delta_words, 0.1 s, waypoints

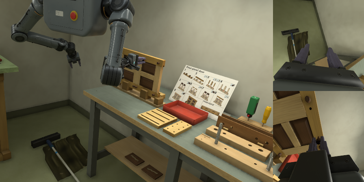R 83 339 1542, 71 -1 70, 2 -100 -3, 14. L -444 522 1883, 6 79 61, 91 -29 29, 58. Base. Camera 1452, 4 34 94, 99 -12 0

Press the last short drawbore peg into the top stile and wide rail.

R left 19 down 2 away 22 tipnear 2 tipright 1 close 14 L right 0 tipaway 0 B500500500
